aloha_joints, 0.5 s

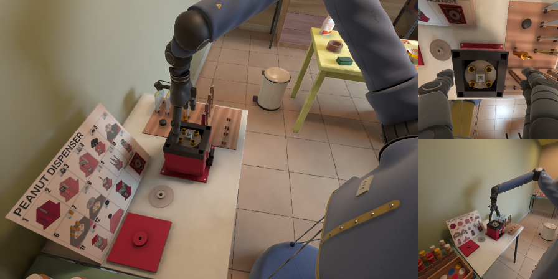R joints 132 19 -125 103 -66 33 -116, 748 -69 205, 2 -5 -100, 25 -97 5, 148, tips 0 -86 179, 15 85 180, -15 84 180. Torso joints 498. Base. Camera 402 451 788, 28 -61 -74, -89 -46 5
[2.312, 0.334, -2.173, 1.803, -1.149, 0.573, -2.027, 0.97, 0.000, -0.086, 0.179, 0.015, 0.085, 0.180, -0.015, 0.084, 0.180, 0.498, 0.000, 0.000, 0.000]

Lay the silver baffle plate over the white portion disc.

[2.316, 0.326, -2.171, 1.800, -1.148, 0.579, -2.021, 0.90, 0.000, -0.080, 0.177, 0.015, 0.078, 0.179, -0.015, 0.078, 0.178, 0.498, 0.000, 0.000, 0.000]
